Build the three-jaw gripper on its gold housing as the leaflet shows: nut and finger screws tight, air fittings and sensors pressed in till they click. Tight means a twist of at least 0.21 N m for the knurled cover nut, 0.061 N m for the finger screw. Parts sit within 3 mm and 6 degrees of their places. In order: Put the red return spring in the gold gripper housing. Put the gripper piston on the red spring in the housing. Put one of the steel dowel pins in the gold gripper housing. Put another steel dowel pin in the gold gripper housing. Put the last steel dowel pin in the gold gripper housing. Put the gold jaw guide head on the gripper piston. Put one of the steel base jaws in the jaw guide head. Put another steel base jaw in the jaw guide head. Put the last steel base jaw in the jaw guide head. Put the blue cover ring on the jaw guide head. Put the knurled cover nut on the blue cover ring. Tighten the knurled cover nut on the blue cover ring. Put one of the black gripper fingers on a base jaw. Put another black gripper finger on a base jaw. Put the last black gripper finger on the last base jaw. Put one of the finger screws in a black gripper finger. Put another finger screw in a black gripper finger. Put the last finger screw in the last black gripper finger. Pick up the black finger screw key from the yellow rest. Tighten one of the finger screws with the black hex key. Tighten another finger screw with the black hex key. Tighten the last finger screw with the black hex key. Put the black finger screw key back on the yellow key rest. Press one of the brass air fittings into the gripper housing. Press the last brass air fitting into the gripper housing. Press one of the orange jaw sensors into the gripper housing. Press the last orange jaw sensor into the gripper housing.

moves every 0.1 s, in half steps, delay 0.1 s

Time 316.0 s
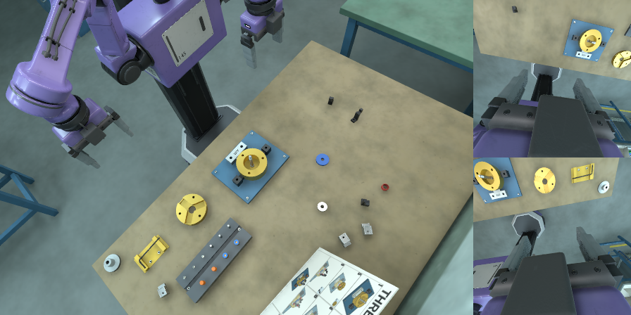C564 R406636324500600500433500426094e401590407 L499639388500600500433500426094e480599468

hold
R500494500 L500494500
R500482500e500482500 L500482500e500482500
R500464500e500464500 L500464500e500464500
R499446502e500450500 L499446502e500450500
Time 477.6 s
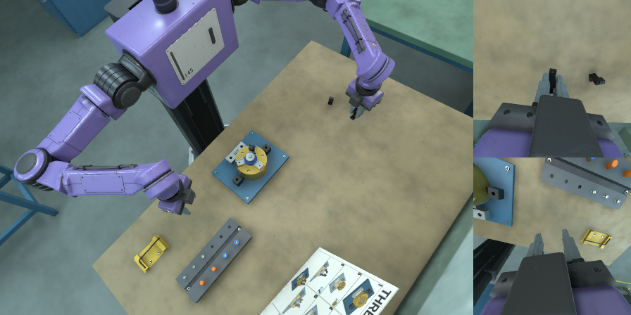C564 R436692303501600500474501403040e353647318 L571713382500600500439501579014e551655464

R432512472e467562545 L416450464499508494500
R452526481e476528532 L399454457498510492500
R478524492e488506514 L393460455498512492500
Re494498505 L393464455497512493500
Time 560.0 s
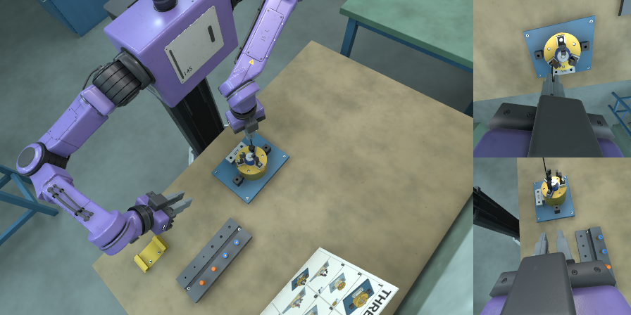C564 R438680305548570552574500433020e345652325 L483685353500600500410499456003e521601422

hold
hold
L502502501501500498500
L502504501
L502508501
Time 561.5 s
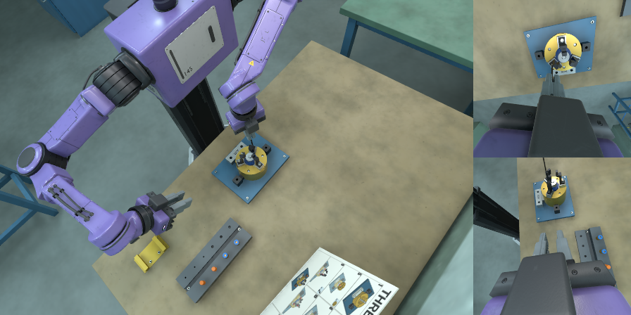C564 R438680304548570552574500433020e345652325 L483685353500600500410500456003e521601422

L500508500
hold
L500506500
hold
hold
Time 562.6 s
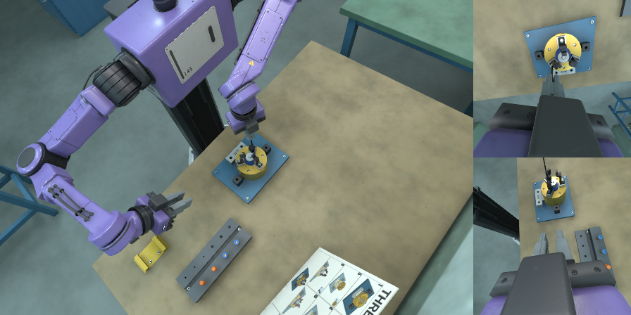C564 R438680305548570552574500433020e345652325 L483685353500600500410500456003e521600421

hold
hold
hold
L499502502
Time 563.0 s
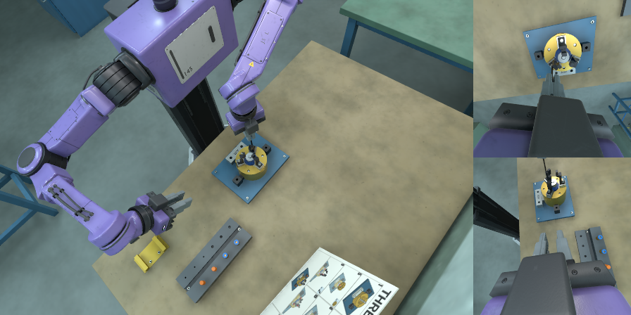C564 R438680304548570552574500433020e345652325 L483686352500600500410500456003e521602421

hold
hold
hold
L501500503502550501500
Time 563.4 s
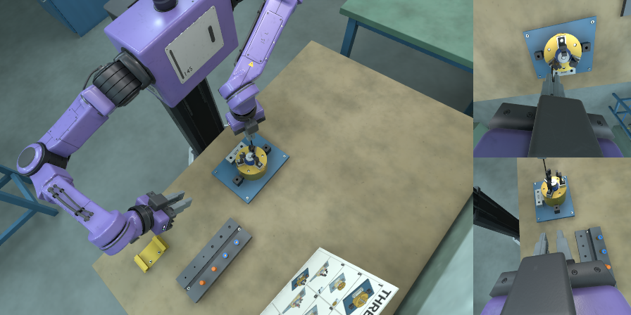C564 R438680305548570552574500433020e345652325 L483686353501600500410500456003e521601421

L501500503502600501500e533542498
L502502501502634501500
L502502501502640501500e541564497
L502502501502642501500
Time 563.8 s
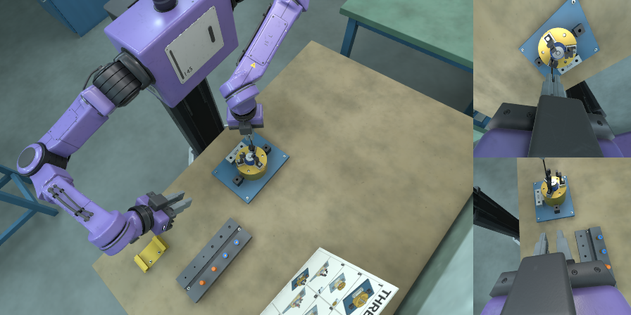C564 R438680305548570552574500433020e345652325 L483686353501600500401500513003e525607421

L502502501500642500500e532566496
L502502501500644500500
L500502500500642500500e524566497
L500502500502644501500
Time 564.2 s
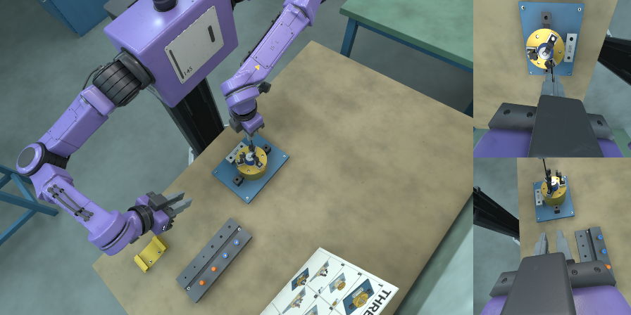C564 R438680305548570552574500433020e345652325 L483686353501600500447501585003e531618420

L500502500502642501500e515566496
L501502498502642501500
L500502500500642500500e509568497
L500502500500644500500
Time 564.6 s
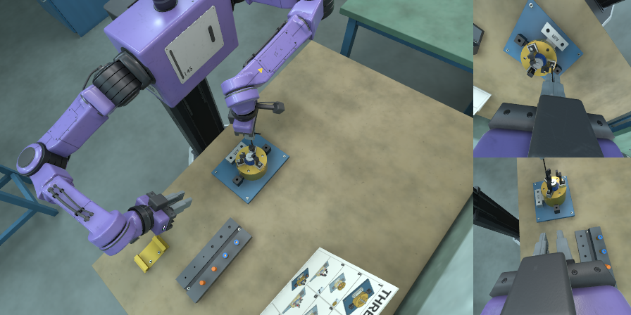C564 R438680305548570552574500433020e345652325 L483686352500600500533500595003e534629420

L498502499500644500500e502562497
L498502499502644501500e498562496
L498502499502642501500
L498502499502642501500e490560493
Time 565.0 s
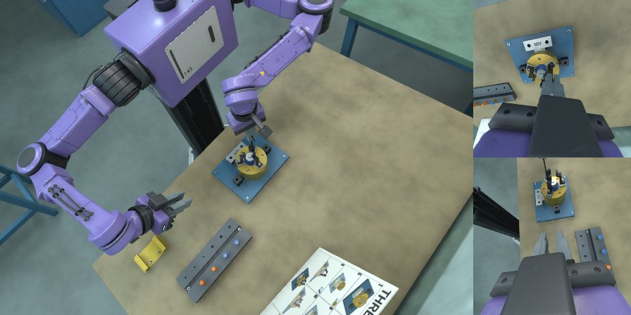C564 R438680305548570552574500433020e345652325 L483686352501600500597499523003e534642418

L497502501502642501500
L497502501500644500500e485562494
L497502501499644502500
L499502502501644503500e479564495
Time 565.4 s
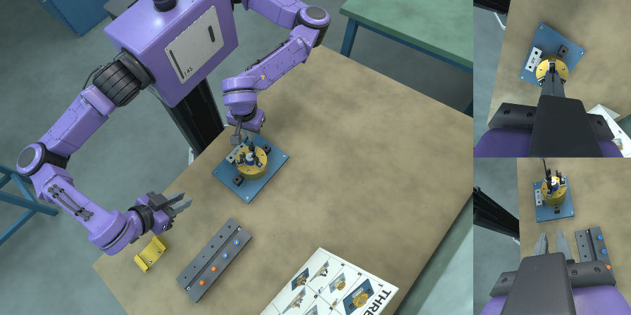C564 R438680305548571552574500433020e345652325 L483686352501600500579499439003e531652417

L499502502502642501500
L497502501502638501500e471556492
L497502501502632501500e469558496
L499502502502596501500
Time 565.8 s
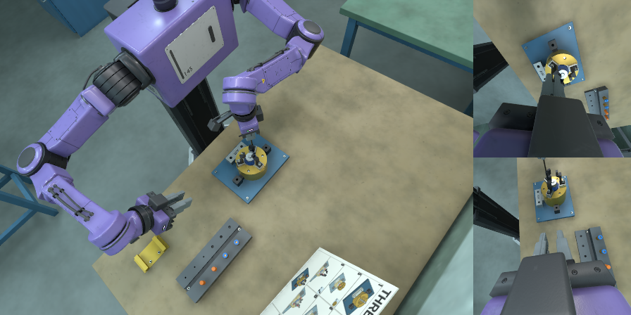C564 R438680305548570552574500433020e345652325 L483686352500600500515500401003e528660417

hold
L499502502500516500500
hold
hold
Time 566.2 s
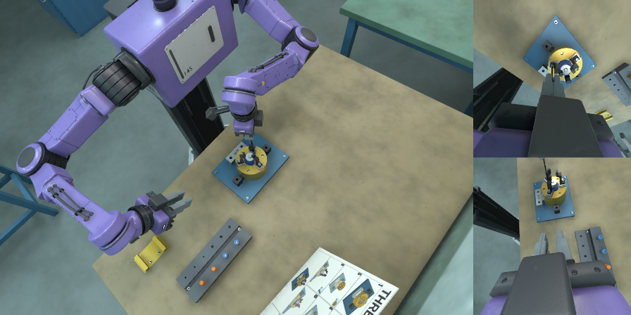C564 R438680305548571552574500433020e345652325 L483686352501600500483500402003e525665416

L498496499500486500500
L498490499500466500500e507482497
L500486500500426500500e512468496
L500486500500392500500e520458502
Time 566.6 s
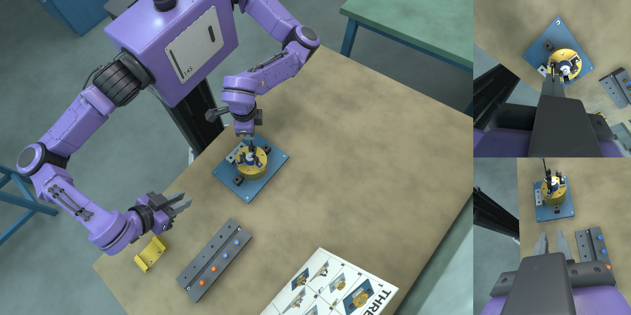C564 R438680304548570552574500433020e345652325 L483685352501600500502500400003e526663416

L502492501500370500500e524450504
L502496501499362502500e524446504
L502500501499360502500
L501500498498360499500e520444506
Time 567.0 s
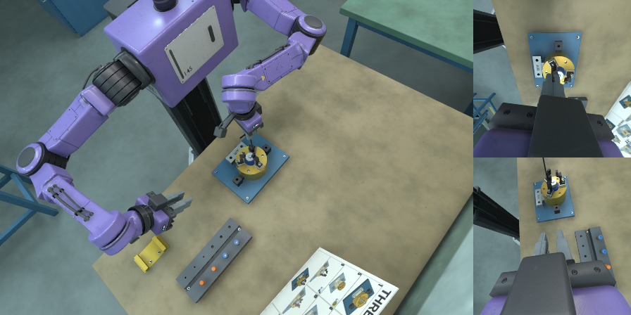C564 R438680305548570552574500433020e345652325 L483684352500600500575500434003e531653417

L500500500500360500500
L500500500500362500500e513446506
L502500501500360500500
L502498501498360499500e509442508
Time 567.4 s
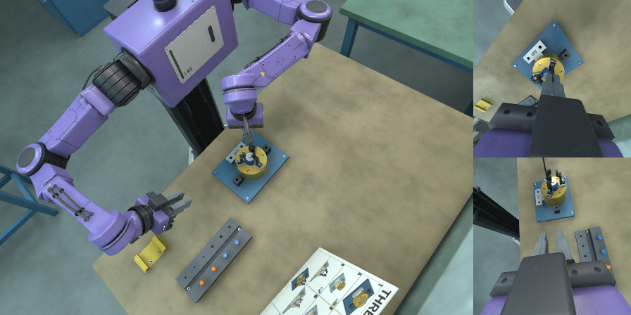C564 R438680305548570552574500433020e345652325 L483684352500600500599500515003e533643418

L502498501498360499500
L502500501500362500500e501444506
L502498501500362500500e500444507
L502500501500360500500
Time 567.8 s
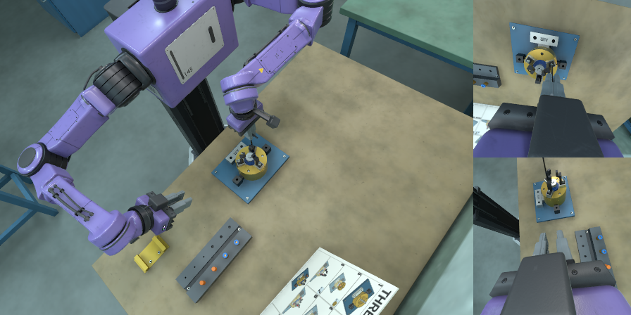C564 R438680305548570552574500433020e345652325 L483684352500600500561499579003e534634419

L501500503500360500500e492444504
L499500502500360500500
L499500502500360500500e487444505
L500498500498360499500
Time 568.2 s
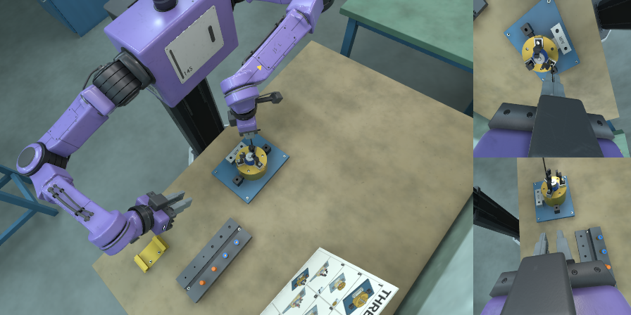C564 R438680305548571552574500433020e345652325 L483685353500600500468500595003e532621420

L500500500498360499500e481444506
L499498502500362500500
L499500502499362502500e473446503
L500500500499360502500
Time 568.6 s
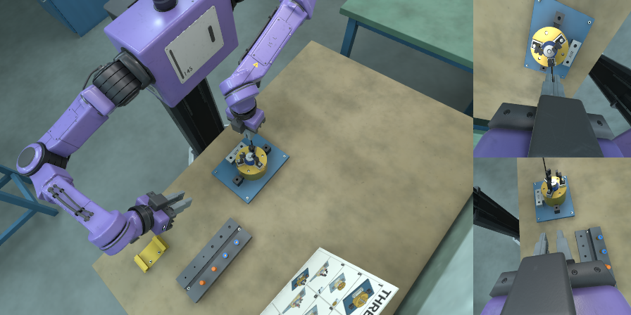C564 R438680305548570552574500433020e345652325 L483685353500600500407500537003e528610421

L500500500500360500500e465446505
L500500500500368500500
L500498500500408500500
hold
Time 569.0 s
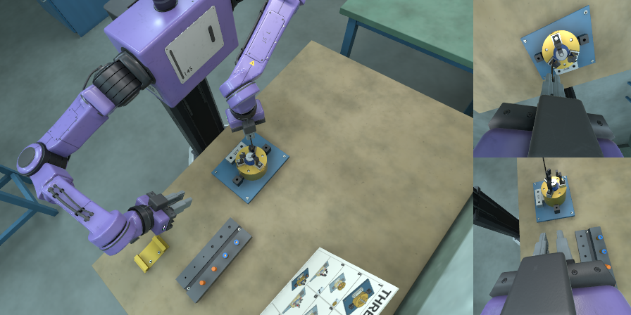C564 R438680305548570552574500433020e345652325 L483685353500600500408500461003e521601422

hold
hold
hold
L500502500
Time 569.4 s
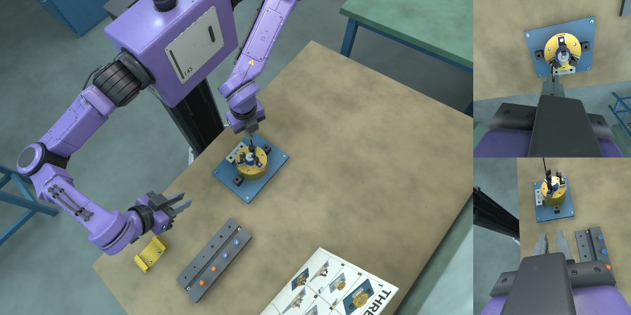C564 R438680305548571552574500433020e345652325 L483685353500600500410500456003e520600422

L500506500
L503510499
L503510499
hold
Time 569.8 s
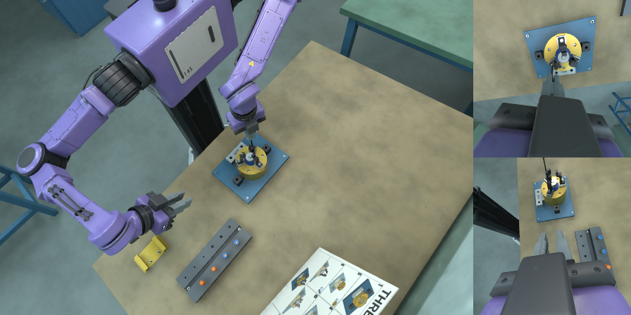C564 R438680305548570552574500433020e345652325 L483686352500600500410500456003e521601421

L502506501
hold
L500502500
hold
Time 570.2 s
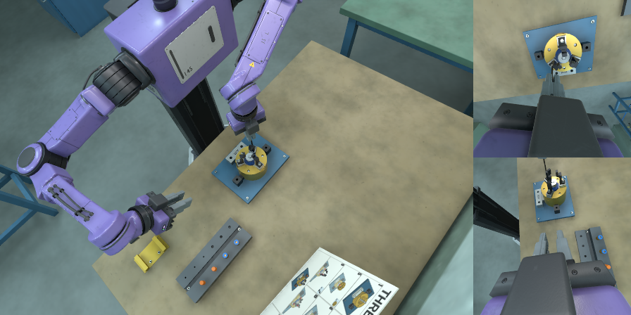C564 R438680305548570552574500433020e345652325 L483686352500600500410500456003e521601421

L500500500500506500500e507508500
L500500500500546500500e520524499
L500500500500590500500
L500502500500620500500e538552497
L500502500500630500500
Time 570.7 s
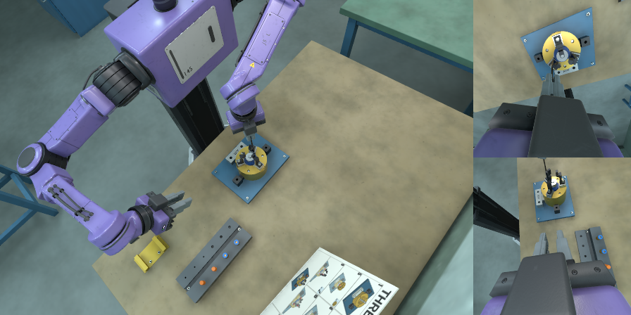C564 R438680305548570552574500433020e345652325 L483686352500600500401500489003e525607421

L500502500500634500500e536560498
L500502500500634500500
L500502500500634500500e528562498
L500502500501632503500
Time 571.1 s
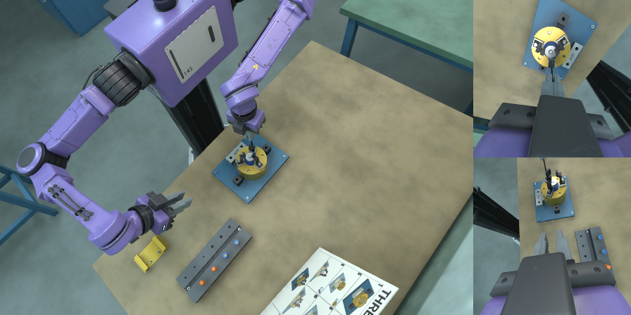C564 R438680305548571552574500433020e345652325 L483686353501600500418501557003e529614420

L500502500501634503500e521562498
L500500500501634503500
L499500502500634500500e514560497
L499500502500632500500
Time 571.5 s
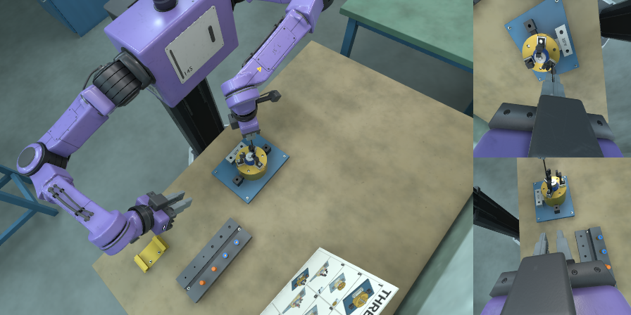C564 R438680305548570552574500433020e345652325 L483686352500600500498500600003e533627420

L499500502500634500500e506562495
L500500500500634500500
L500500500500634500500e502562497
L500502500500634500500
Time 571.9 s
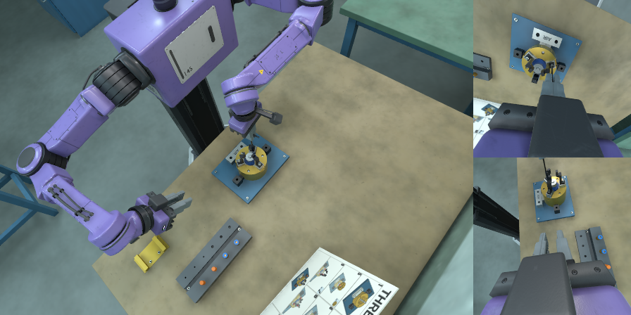C564 R438680305548570552574500433020e345652325 L483686353501600500565500576003e534635419

L499502502502634501500e497560498
L499500502502634501500
L499500502502632501500e491556496
L499500502502634501500
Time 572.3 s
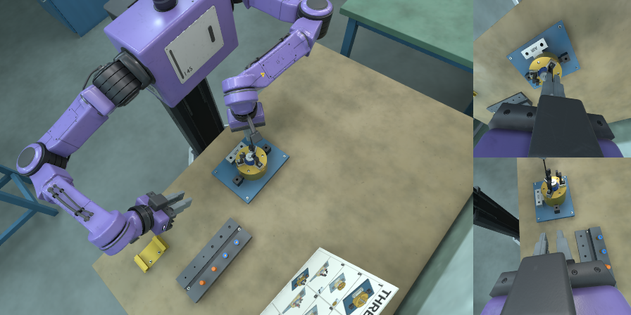C564 R438680304548570552574500433020e345652325 L483686352501600500600499493003e533647418

L499500502502634501500e483554493
L499500502500634500500
L499500502500634500500e479556495
L499500502500630500500
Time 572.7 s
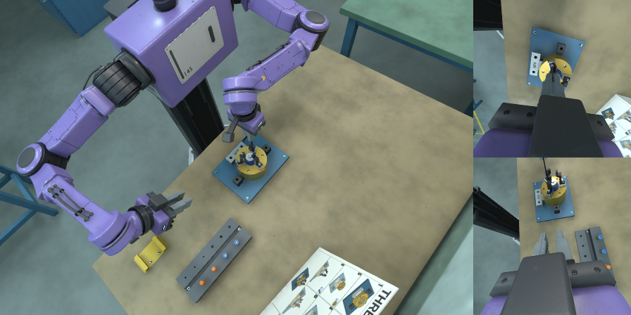C564 R438680304548570552574500433020e345652325 L483686352501600500563499422003e530656417

L500500500502616501500
L500502500502594501500e481536496
L500502500500570500500
L500502500499548502500
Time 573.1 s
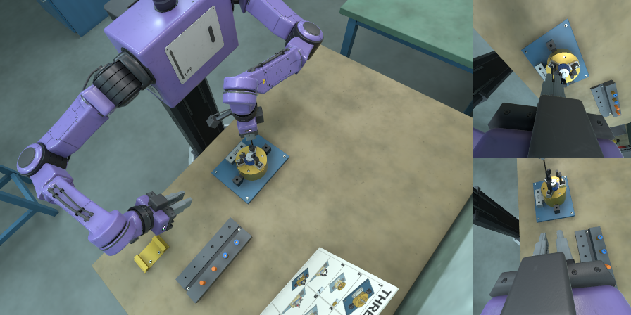C564 R438680305548570552574500433020e345652325 L483686352500600500505500400003e528662417

L500500500499528502500
hold
hold
hold
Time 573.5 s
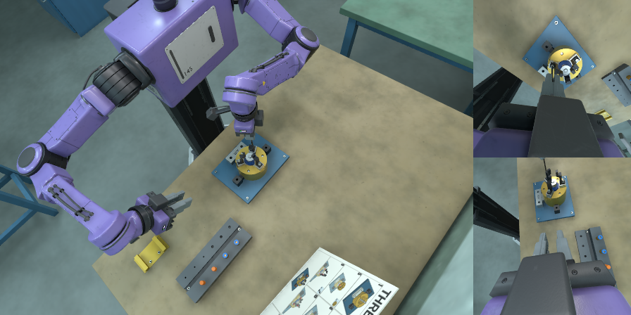C564 R438680305548571552574500433020e345652325 L483686352500600500484500401003e526665417

L498500499500500500500
L499500502500492500500
L499500502500484500500
L499500502500478500500
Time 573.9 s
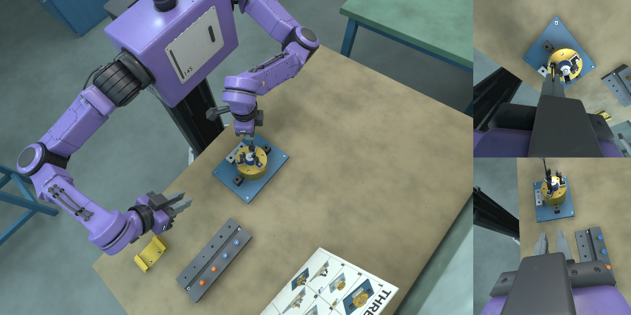C564 R438680305548570552574500433020e345652325 L483686352500600500488500401003e526665417

L500500500500476500500
L500498500
L500494500
L500492500
